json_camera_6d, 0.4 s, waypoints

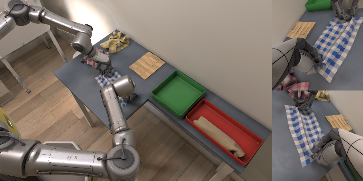R -54 43 1110, -4 69 72, 19 -70 69, 0, tips 18 45 133, 24 60 135, 6 58 133, -11 56 132. L -190 -101 1219, -11 64 76, -98 4 -18, 0, tips 18 -45 133, 26 -60 135, 6 -60 135, -11 -54 131. Base. Camera 968, -7 -56 -83
{"right": {"position": [-0.054, 0.043, 1.110], "rotation": [-0.981, -0.166, 0.102, 0.190, -0.701, 0.687], "gripper": 0.000, "thumb": [0.018, 0.045, 0.133], "index": [0.024, 0.060, 0.135], "middle": [0.006, 0.058, 0.133], "ring": [-0.011, 0.056, 0.132]}, "left": {"position": [-0.190, -0.101, 1.219], "rotation": [0.146, 0.767, -0.625, -0.983, 0.044, -0.176], "gripper": 0.000, "thumb": [0.018, -0.045, 0.133], "index": [0.026, -0.060, 0.135], "middle": [0.006, -0.060, 0.135], "ring": [-0.011, -0.054, 0.131]}, "base": [0.000, 0.000, 0.000]}

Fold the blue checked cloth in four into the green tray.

{"right": {"position": [-0.057, 0.049, 1.113], "rotation": [-0.982, -0.164, 0.098, 0.188, -0.736, 0.650], "gripper": 0.000, "thumb": [0.020, 0.065, 0.123], "index": [0.022, 0.045, 0.129], "middle": [0.006, 0.055, 0.132], "ring": [-0.011, 0.056, 0.132]}, "left": {"position": [-0.193, -0.096, 1.222], "rotation": [0.142, 0.768, -0.624, -0.988, 0.069, -0.141], "gripper": 0.000, "thumb": [0.020, -0.066, 0.124], "index": [0.022, -0.047, 0.129], "middle": [0.006, -0.052, 0.132], "ring": [-0.011, -0.054, 0.131]}, "base": [0.000, 0.000, 0.000]}
